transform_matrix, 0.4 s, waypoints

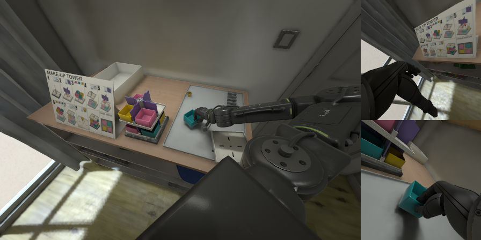R 395 -380 72, 24 -2 -97, 96 -11 24, 0, tips 13 33 104, 21 41 105, 7 43 105, -9 36 47, -18 35 43. L 504 264 288, 0 0 -100, -100 0 0, 81, tips 13 10 103, 18 -89 104, 3 -90 105, -11 -90 102, -24 -88 86. Base. Head -38 49. Camera 114 -48 565, 52 -40 -75, -61 -79 0
right matrix: 0.113 0.964 0.240 0.395 0.994 -0.111 -0.024 -0.380 0.003 0.241 -0.971 0.072; gripper: 0.000; thumb: 0.013 0.033 0.104; index: 0.021 0.041 0.105; middle: 0.007 0.043 0.105; ring: -0.009 0.036 0.047; little: -0.018 0.035 0.043
left matrix: 0.000 -1.000 -0.002 0.504 -1.000 0.000 0.001 0.264 -0.001 0.002 -1.000 0.288; gripper: 0.081; thumb: 0.013 0.010 0.103; index: 0.018 -0.089 0.104; middle: 0.003 -0.090 0.105; ring: -0.011 -0.090 0.102; little: -0.024 -0.088 0.086
base: 0.000 0.000 0.000
head: -0.662 0.854

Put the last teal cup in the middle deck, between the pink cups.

right matrix: 0.078 0.968 0.240 0.407 0.997 -0.077 -0.015 -0.383 0.004 0.240 -0.971 0.076; thumb: 0.018 0.058 0.091; index: 0.016 0.029 0.099; middle: 0.003 0.031 0.097
left matrix: 0.000 -1.000 -0.002 0.504 -1.000 0.000 -0.001 0.264 0.001 0.002 -1.000 0.288
head: -0.660 0.853
